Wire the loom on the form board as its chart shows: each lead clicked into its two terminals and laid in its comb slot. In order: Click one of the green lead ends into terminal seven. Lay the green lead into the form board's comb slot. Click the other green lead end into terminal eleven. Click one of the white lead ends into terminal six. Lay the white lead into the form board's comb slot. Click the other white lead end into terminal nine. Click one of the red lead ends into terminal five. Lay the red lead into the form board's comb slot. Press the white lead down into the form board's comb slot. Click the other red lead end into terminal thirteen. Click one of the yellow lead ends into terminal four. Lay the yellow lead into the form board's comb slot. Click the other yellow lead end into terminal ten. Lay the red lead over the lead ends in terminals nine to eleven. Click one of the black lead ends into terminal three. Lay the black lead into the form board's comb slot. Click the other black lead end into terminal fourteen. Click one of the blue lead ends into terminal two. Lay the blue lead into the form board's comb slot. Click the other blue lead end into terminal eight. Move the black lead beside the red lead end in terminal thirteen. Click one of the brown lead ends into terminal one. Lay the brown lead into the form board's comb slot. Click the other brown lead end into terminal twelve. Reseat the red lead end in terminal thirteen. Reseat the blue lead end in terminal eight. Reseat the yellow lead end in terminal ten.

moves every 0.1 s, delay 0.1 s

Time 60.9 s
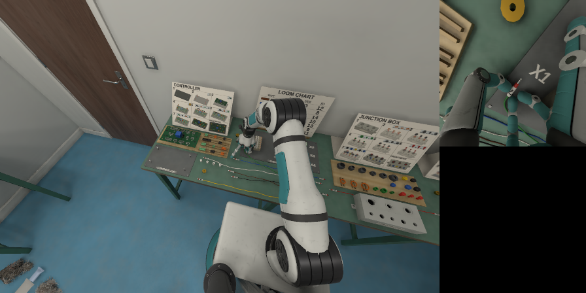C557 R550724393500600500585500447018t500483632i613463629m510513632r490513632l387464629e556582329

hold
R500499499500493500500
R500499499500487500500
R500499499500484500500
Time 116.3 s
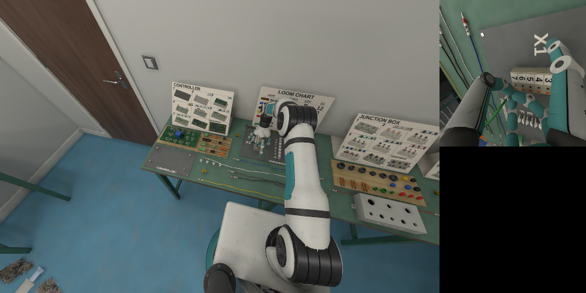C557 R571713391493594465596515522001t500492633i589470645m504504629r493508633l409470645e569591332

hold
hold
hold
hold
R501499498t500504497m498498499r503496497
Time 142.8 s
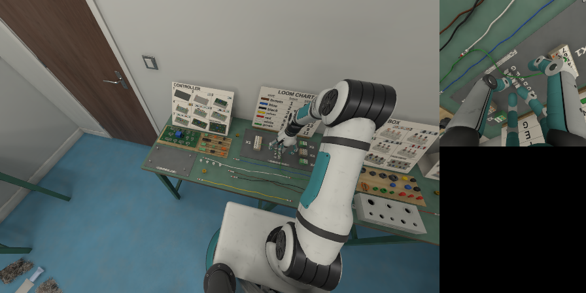C557 R599696376500600500524500597018t500484647i553483647m510513647r489515646l448483646e581557312

R501499498500500500500
hold
Rt500505500i494502500m498497500r502497500l492497500
hold
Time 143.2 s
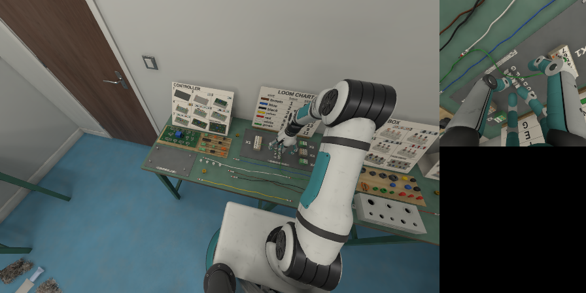C557 R599696376500600500524500597017t500485647i552483647m509513647r489515646l446483646e581557312

Rt500505500r502497500l492497500
Rt500505500m498497500r502497500l494498500
Rm498497500r502497500
Rr502497500l496499500
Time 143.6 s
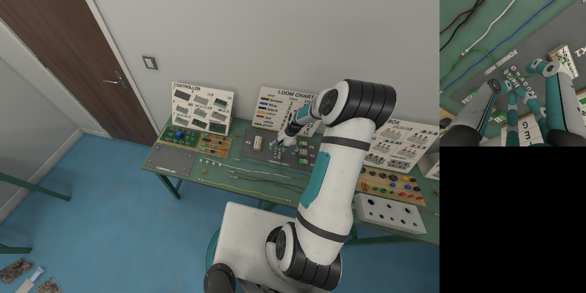C557 R599696376500600500524500597006t500492647i547485647m507509647r492511647l437480647e581557312

Rm498497500r502497500
Rr502497500l498499501
Rr503498500l498499501
Rm498499499r503498500l498499501
Rl497499500
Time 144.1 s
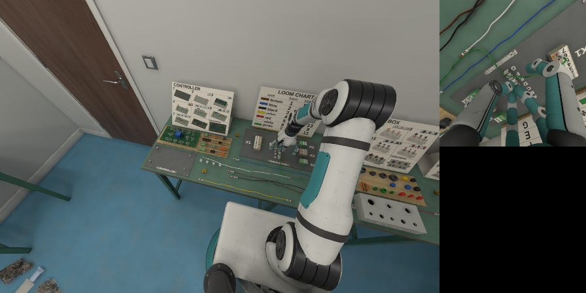C557 R599696376500600500524500597002t500492647i547485647m507507647r493508648l432478648e581557312

Rr502498499l497499500
Rl497499500
R500501500500501500500l497499500
R500510505500506500500l497499500
R499520510500511500500
R499524511500511499500l498499500
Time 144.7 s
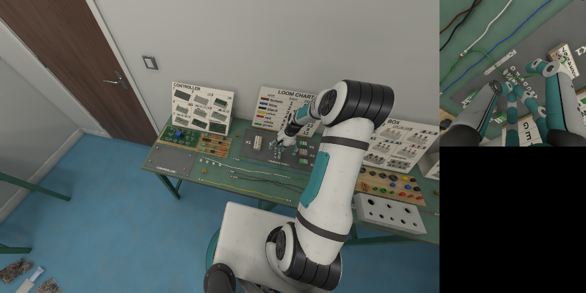C557 R599700378500600500530500595002t500492647i547485647m506507647r493507648l429477648e581561315

R499522508501509499500l498499500
R500518504501506500500l498499500
R501514500l498499500
R501512498500499500500l498499500
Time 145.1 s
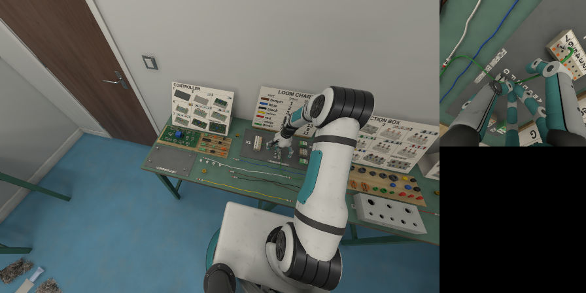C557 R598709381500600500541500591002t500492647i547485647m506507647r493507648l426476648e582567319

R500511498501498500500l498500500
R500509497501496500500l497500500
R500508495500495500500
R500507494500494500500l498499500
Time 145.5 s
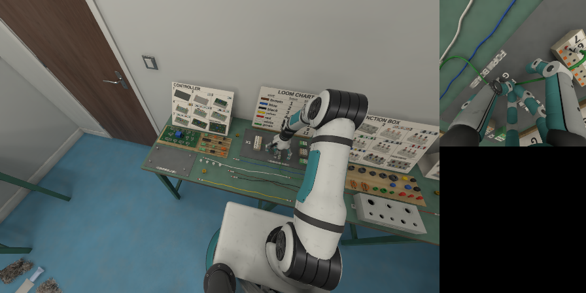C557 R598714380500600500537500593002t500492647i547485647m506507647r493507648l423475648e582570321

R499506494500494500500l498499500
R499506494500494500500l498499500
R499506494500494500500l497499500
R499506494500495500500
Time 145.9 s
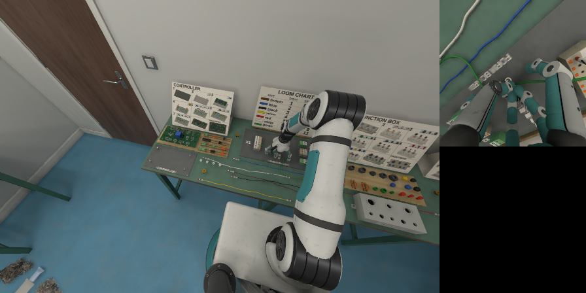C557 R597717378500600500528500596002t500493647i547485647m506507647r493507648l420474648e582571321

R500506495500496500500l497499499
R500506496
R500505497l498499499
R500503498
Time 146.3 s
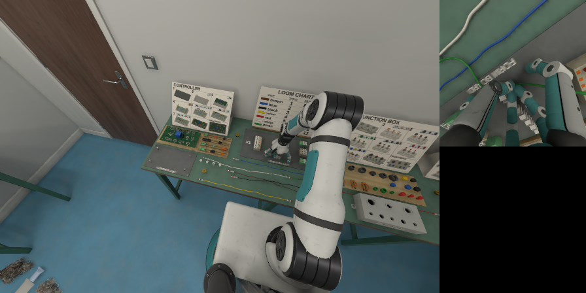C557 R597720377501600500524500597002t500493647i547485647m507506647r493507647l417473647e582572322

hold
Ri499501499
Rr502499499
hold
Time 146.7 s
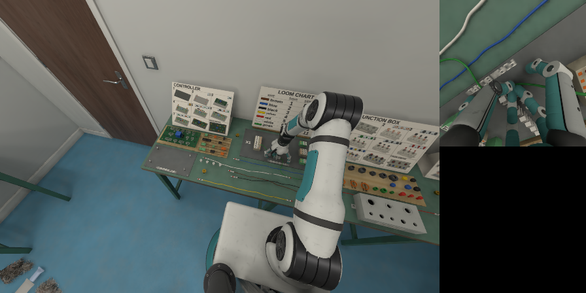C557 R597720377501600500524500597001t500493647i546485646m507506647r494507647l417473646e582572322

hold
Rm496501499
Ri501499501m495501499
Rm496501499
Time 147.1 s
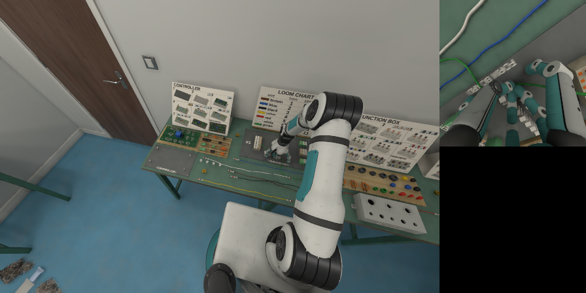C557 R597720377501600500524500597001t500493647i546485646m506506647r494507647l417473646e582572322

Rm498500500
R499501498
R496501499
R494501500
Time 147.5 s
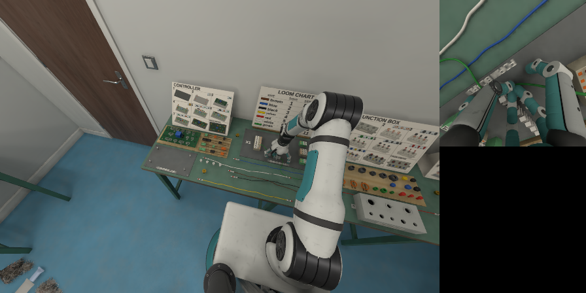C557 R596720377501600500524500597001t500492647i546485647m506506647r493507647l417473646e582572322

R492501500i500500499
R491501501
R491501501
R491501501
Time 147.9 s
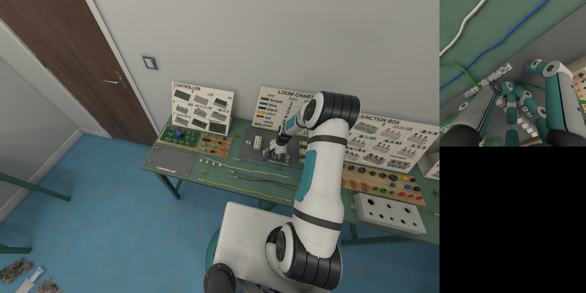C557 R594720378501600500524500597001t500492647i546485646m506506647r493506647l417473646e580572323

R491501501i500500501
R493501501
R496501500
hold
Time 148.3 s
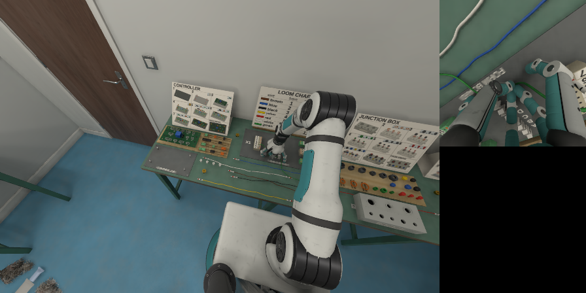C557 R591720379501600500524500597001t500492647i546485647m506506647r492506647l417473646e578572323

Ri502500500
hold
R500498499i504501500
R501493498
R502487498i501500500
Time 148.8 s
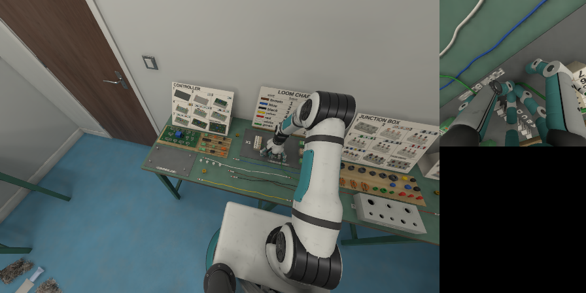C557 R591719378501600500524500597001t500492647i548485647m506506647r493507647l417473646e578571323

R502484498i498499500
R503479498
R503472498
R505466498
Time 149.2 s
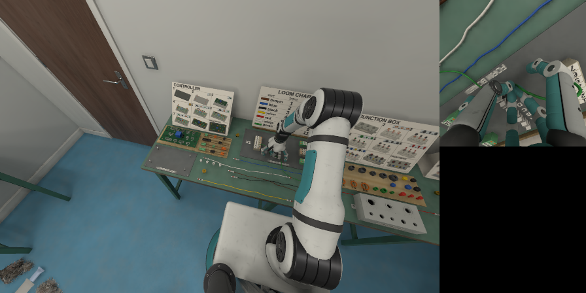C557 R592712378501600500524500597002t500492647i547485647m506506647r493507647l417473646e578565319

R506464497
R513467494
R523472490
R524481489
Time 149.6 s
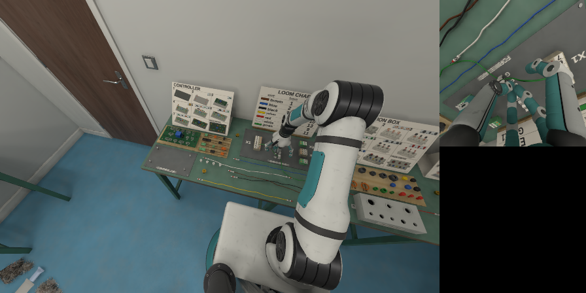C557 R596698377501600500524500597002t500492647i547485647m506506647r493507647l417473646e580556311

R513490494
hold
R500500499
hold
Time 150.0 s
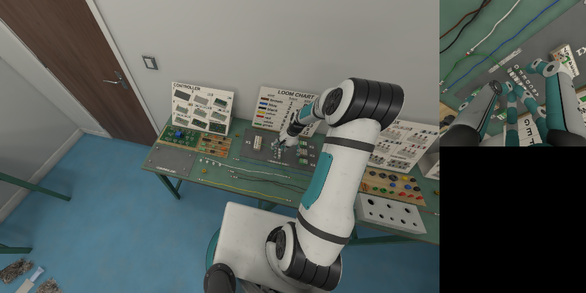C557 R600694375500600500524500597002t500492647i547485647m506506647r493507647l417473646e581555310

hold
hold
hold
hold
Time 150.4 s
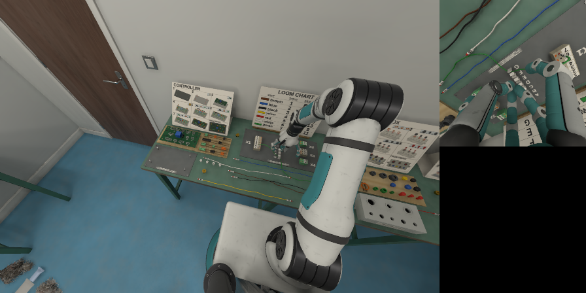C557 R600694375500600500524500597002t500492647i547485647m506506647r493507647l417473646e581555310

R500499498500503500500
R500500496500517500500
R501502493501531500500
R501503490501538500500
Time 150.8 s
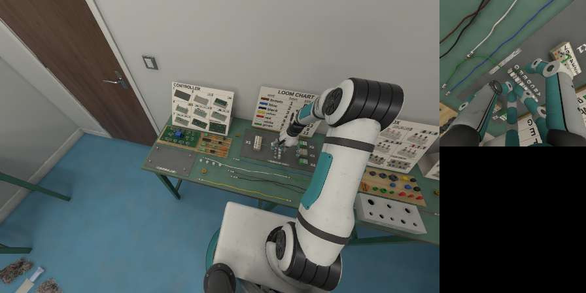C557 R600695373501600500546500589002t500492647i547485647m506506647r493507647l417473646e581555309

R500503490500540501500
R500502491500540501500
R501503490500540500500
R501503490500540500500
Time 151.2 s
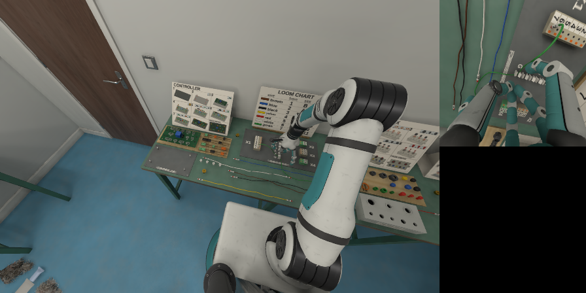C557 R600696369500600500588500547002t500492647i547485647m506506647r493507647l417473646e581554309

R500503491500537500500
R500501494500523500500
hold
hold
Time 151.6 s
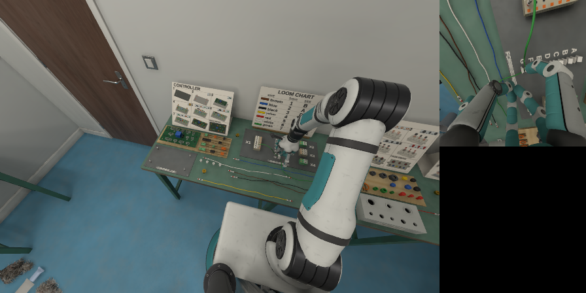C557 R600697367500600500599500514002t500492647i547485647m506506647r493507647l417473646e582553308

hold
R510492492501502500500t500504489i553483492m497498490r504497490l475492486
R520485484501505500500t500500487i559481488m498500486r503499486l477493488
R526487480500515500500t500496488i546485487m501505491r499504491l480494488
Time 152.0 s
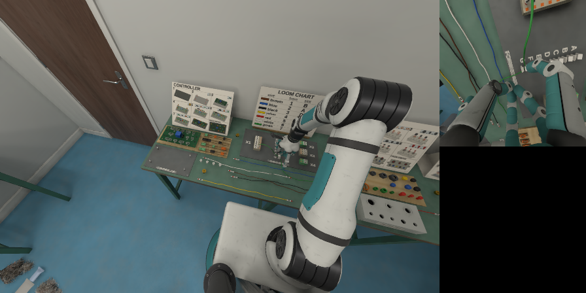C557 R603695365500600501599500512000t500493642i575476648m506505643r494506643l404469641e583551305

R527495480500526500500t500493494i522493487m503508495r497507495l491497493
R527501480500531500500t500491499i512496490m504509498r496508498l493498495
R527502479500532500500m503505497r498505497l495498496
R527502479500532500500
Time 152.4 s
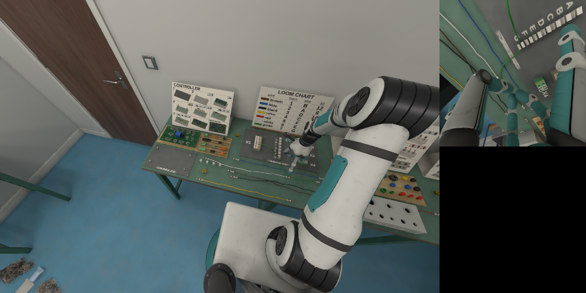C557 R614694357500600501597500474014t500486634i609464632m509513635r491512635l389464630e589549301

R527502479500532500500t500499498i502500499
R527503479500532500500
R526504479500531500500t500500499
R525508480499531500500
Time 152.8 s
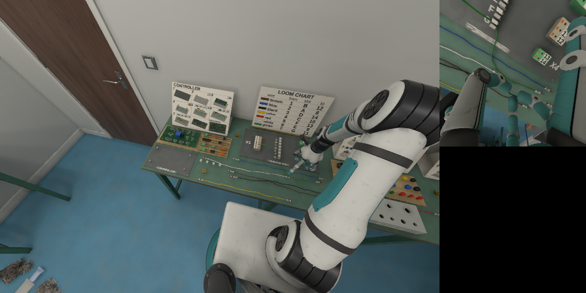C557 R627695348500600501569501428018t500483632i613464629m510514633r490514633l387463629e595550298

R524511482499532500500
R522515484500532500500
R520518484500531500500
R519520484500531500500
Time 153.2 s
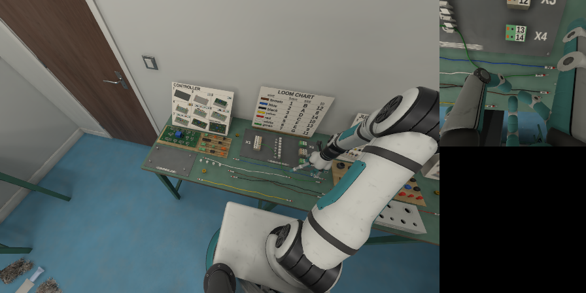C557 R636701342499600500534501406018t500483632i613464629m510514633r490514633l387463629e603554297

R519522485500530499500
R515522488500524499500
R510520492500517499500
R505512495500509500500
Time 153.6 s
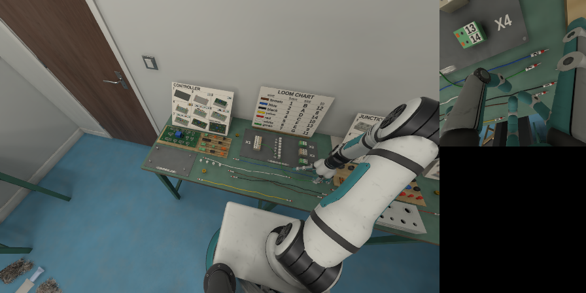C557 R643710337499600500495500400018t500483632i613464629m510514633r490514633l387463629e609560299

hold
hold
hold
R499499500
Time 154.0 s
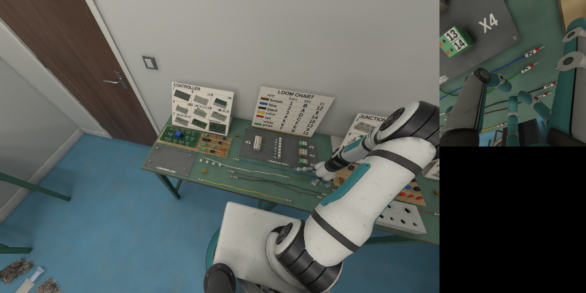C557 R644713336499600500490500401018t500483632i613464629m510514633r490514633l387463629e610561299

hold
R499499500
R499499500
R499499500
R499499500
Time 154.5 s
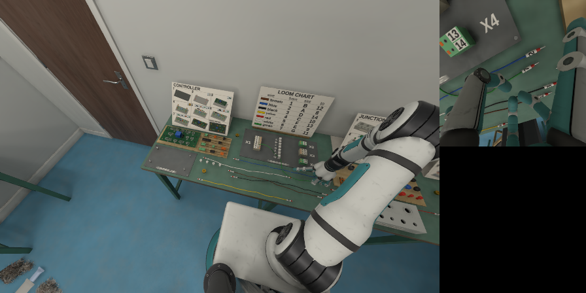C557 R644713336499600500490500401018t500483632i613464629m510514633r490514633l387463629e610561299

hold
hold
R508506498500493498500
R516512497501486497500
R519515497501483498500
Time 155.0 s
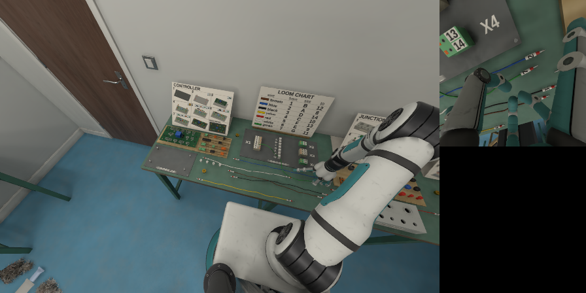C557 R647715336501600501500501400018t500483632i613464629m510514633r490514633l387463629e612564299

R518514498501484498500
R512514498501488498500
R507512498501493498500
R503510498500497499500
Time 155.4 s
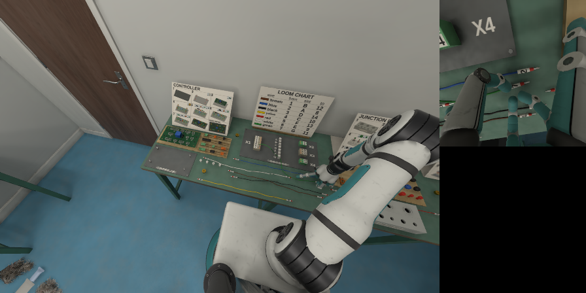C557 R653722336503600502518502402018t500483632i613464629m510514633r490514633l387463629e616569300

R501509500
R499506502
R498502503
R498501500
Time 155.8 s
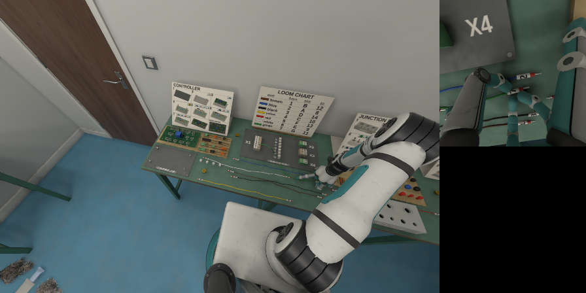C557 R653724337504600502519501402017t500483632i613464629m510513632r490514633l387463629e617571301

R499502496
R500503496
R499504497
Rm501503503
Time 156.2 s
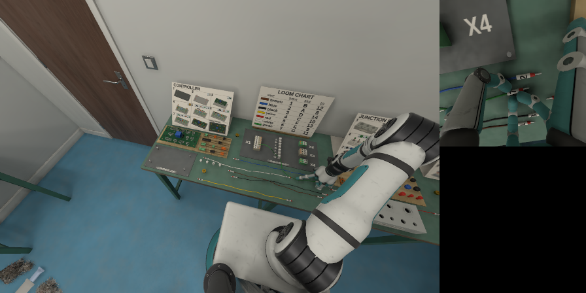C557 R654725336504600502519501402016t500483632i613464629m509511630r490514633l387463629e617572301

Rm501504504
Rm502505505
Rm502506506
Rl501501500
R498500498m502507507
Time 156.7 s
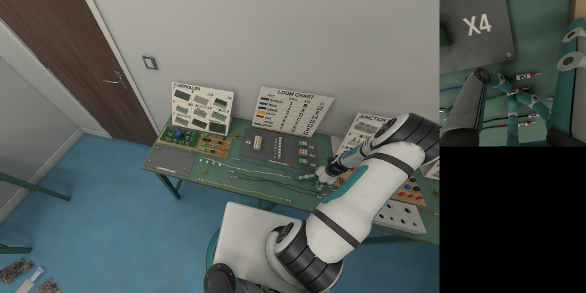C557 R654725336504600502519501402016t500483632i613464629m509511630r490514633l387463629e617572301

R498499498m502507507l501501500
R498499496m503508507
R498501494l499500500
R499503494m503507506
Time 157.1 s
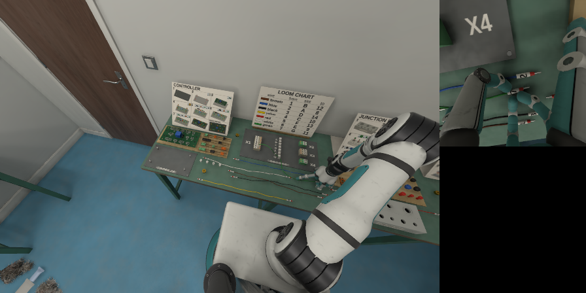C557 R653724335504600502519501402017t500483632i613464629m509514632r490514633l388464629e617571301

R499505496l500500501
R500504499m501500500l501500501
Rm501499500l501500501
Rm502498499
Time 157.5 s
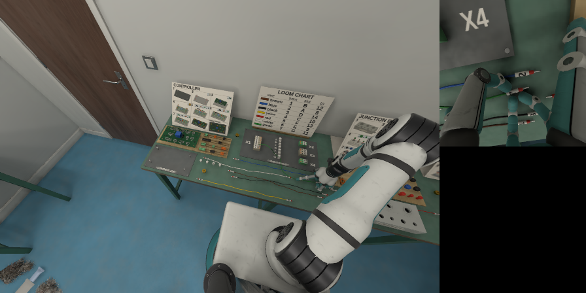C557 R654725335503600502519502402019t500483632i613464629m509517634r490514633l386463629e618572301

hold
Rm502497500
hold
Rm501498500l501500501
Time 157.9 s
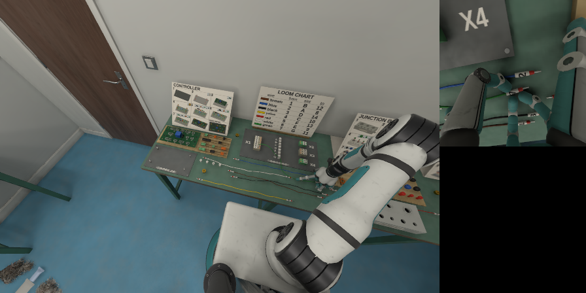C557 R653725335502600502519502402018t500483632i613464629m511514633r490514633l386463629e618572301

Rr499500500
Rm500499500l502500501
hold
Rl503500501
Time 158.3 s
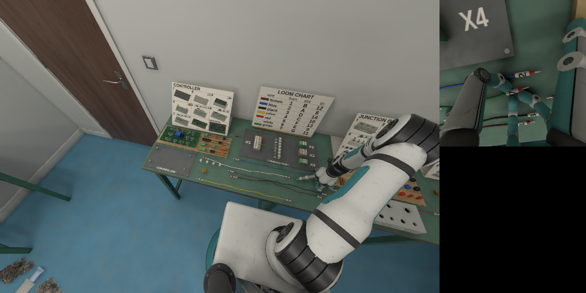C557 R653725335503600502519502402018t500483632i613464629m511513633r490514632l386463627e618572301

Rt500501500m498499500r500499500l502500502
Rt500505500m496496500r502496500
hold
Rt500505500m496496499r503496500
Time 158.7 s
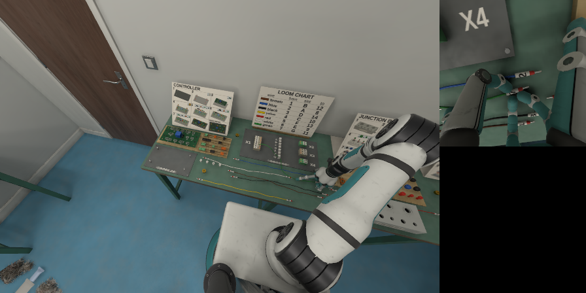C557 R653725335503600502519502402011t500487633i613464629m508511633r492511632l386463628e618572301

Rt500505500m496496500r503496500
Rt500501500m497496500r503496500
Rt500499500m500500499r503496500
R498501499r504496500
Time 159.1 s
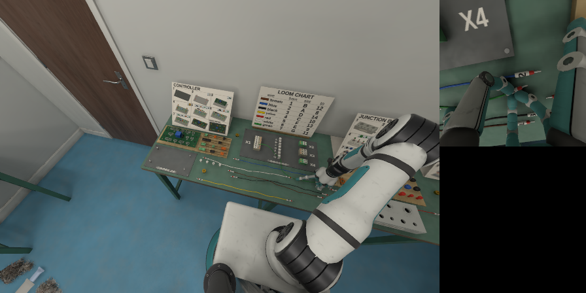C557 R654725335503600502519502402005t500489633i613464629m507509633r494508633l386463628e618572301

Rm500501499r505495501
Rt500502499m498499499r501500499
Rt500504497i498500502m497497498r502499497l504502504
Rt500505497i494501505m496496497r502498496l506502505
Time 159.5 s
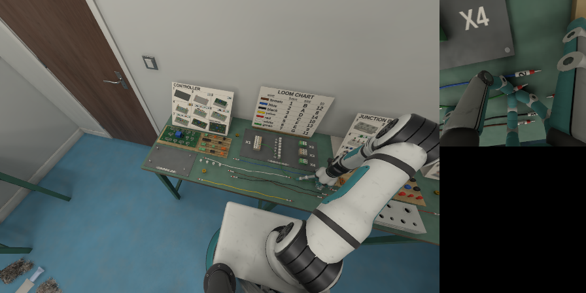C557 R653725335503600502519502402005t500489633i612464630m508509633r495506633l386463628e618572301

R499498499i494502505l506502505
R499494499i494502505
R499491499i494502505l506502505
R499490499i494502505l506502505
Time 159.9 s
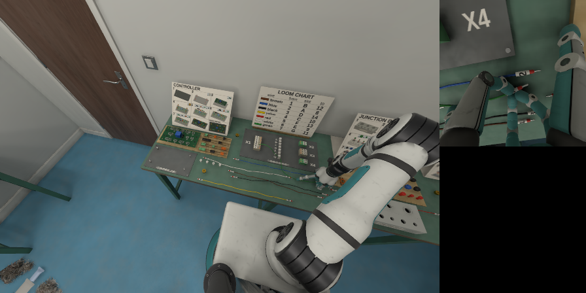C557 R653723334503600502519501402004t500490632i604466637m507509633r495506633l392465633e617570300

R498485501500497500500i495502504l506502505
R497479502500493500500i499500501l506502505
R497477503500484501500l506502504
R497477504500475503500l506502504
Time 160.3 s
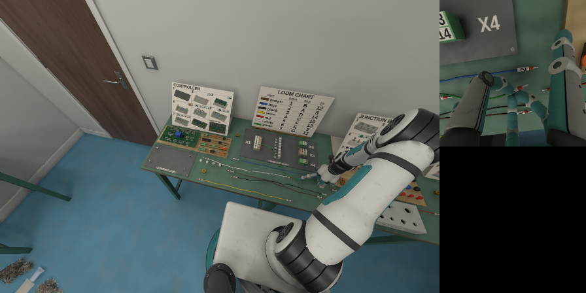C557 R652716336503600502531502405004t500490632i602467639m507509633r495506633l398467638e614565298

R495481507500470504500l507502504
R493487511500469504500l506502504
R490494515499469503500l505501503
R488499517498469503500
